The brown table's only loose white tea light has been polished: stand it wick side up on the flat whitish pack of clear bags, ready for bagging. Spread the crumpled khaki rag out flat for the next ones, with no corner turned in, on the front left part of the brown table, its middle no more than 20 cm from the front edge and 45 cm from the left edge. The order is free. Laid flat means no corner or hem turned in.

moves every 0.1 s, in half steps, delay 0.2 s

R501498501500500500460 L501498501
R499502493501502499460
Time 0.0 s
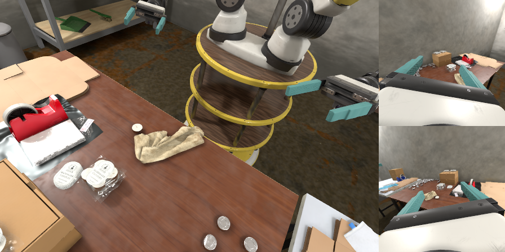C548 R468588444485507401402489514110e486496513 L576568331405507469472526592110e637481384

R495510480503504497460
R489520458509508495500
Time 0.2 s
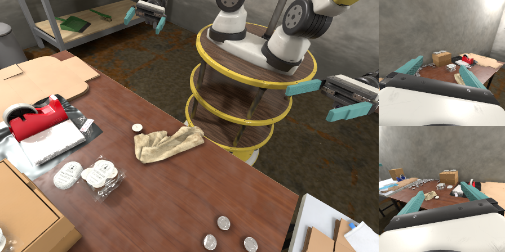C548 R468588444485507401402489514110e486496513 L576567331405507469472526592110e637481384

R482530435513514491500
R478536420518516490462
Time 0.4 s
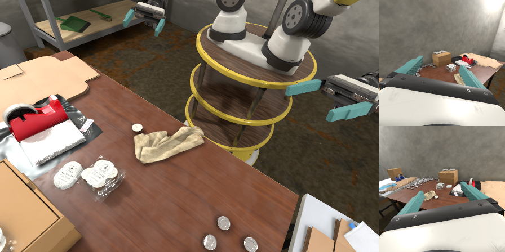C548 R467590441483509402402490516107e485496512 L576567331405507469472526592110e637481384

R477538415519518488500
R476540414519520488500
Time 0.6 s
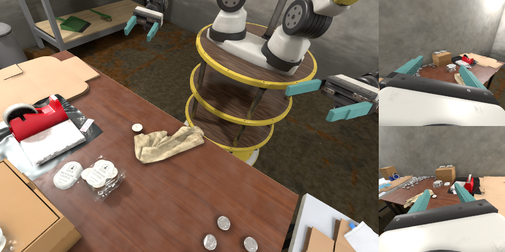C548 R464593432478515404402493521069e484496507 L576567330405507469472526592110e637481384

R479542414519520488500
R484542414519520488500
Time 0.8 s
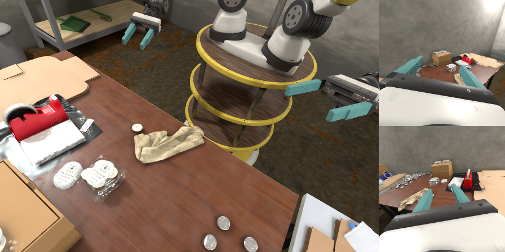C548 R461598423473523407404496527058e483495501 L576567330405507469472526592110e637481384

R490542415520520487500
R498544415520520487500
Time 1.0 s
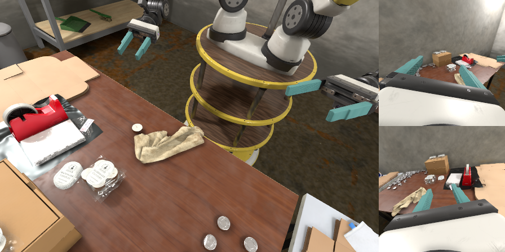C548 R460602415469529409405498532058e481496493 L576567330405507469472526592110e637481384

R505546417520522487500
R510538434518518490500
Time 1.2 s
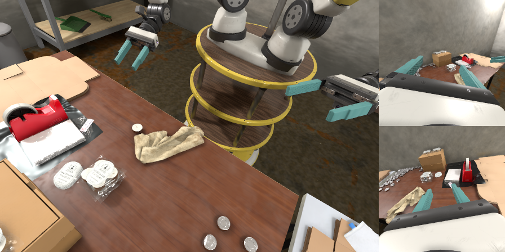C548 R458607406464537414408500539058e481496484 L576567330405507469472526592110e637481384

R510520461512512492500
R508512479507508496500
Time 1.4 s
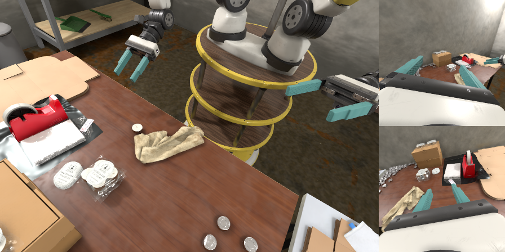C548 R459613394459547422412502547058e481496473 L576567330405507469472526592110e637481384

R509510483506506497500
R512516484506504495500e530492432
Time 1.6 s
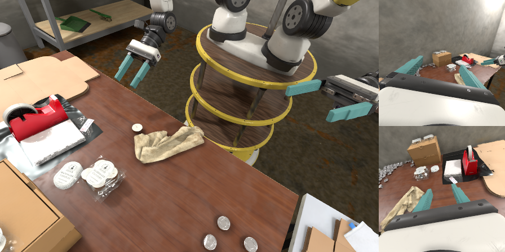C548 R460615391457551425414502551058e483496467 L576567330405507469472526592110e637481384

R511514482506504495500e562482393
R508512479507506496500e580484379 L501500501
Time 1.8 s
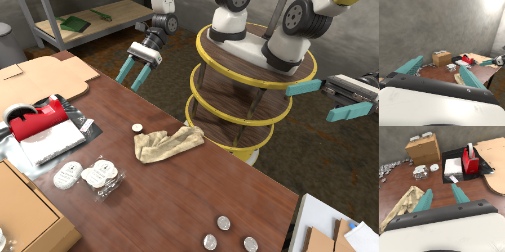C548 R461617389456553427415502553058e484496464 L576567331405507469472526592110e637481384

R507510481506508497500e591492380
R509512481506508497500e602502378
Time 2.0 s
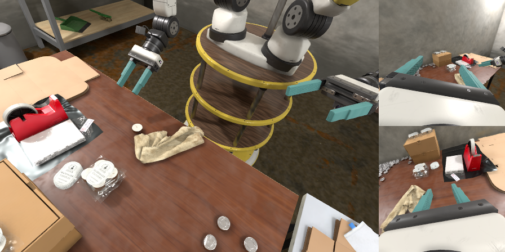C548 R462618386457556429416503554058e490494452 L576568330405507469472526592110e637481384

R512512481507508496500e616512381
R512510478507508496500e619520393
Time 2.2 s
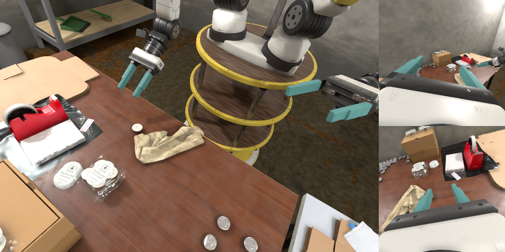C548 R463620384456558431417503556058e499493439 L576568330405507469472526592110e637481384

R512512478507508496500e611528411
R514514479507508496500e598532427
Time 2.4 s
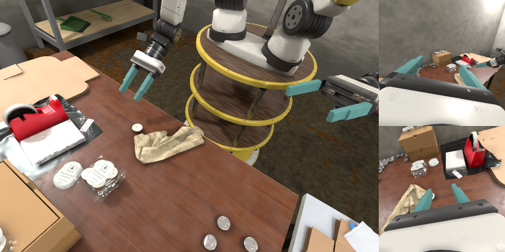C548 R464621381455560434419503558058e512494427 L576568330405507469472526592110e637481384

R514512479506508497500e588530442
R520520471509510495500e599536445
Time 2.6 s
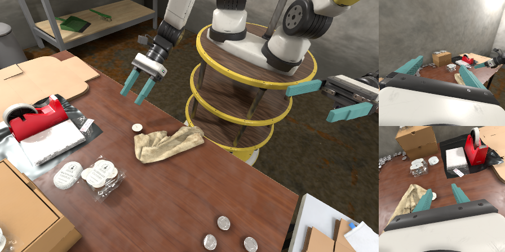C548 R466623379455562436420502560058e524497417 L576568330405507469472526592110e637481384

R531534453515516489500e616544446
R534534448516516491500e601538462
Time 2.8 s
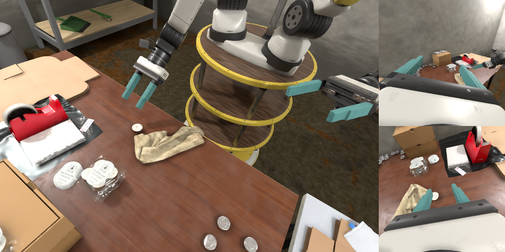C548 R467624377454564439421502562058e533500411 L576568330405507469472526592110e637481384

R526526463513512494500e566528478
R514514482507508496500e535518488
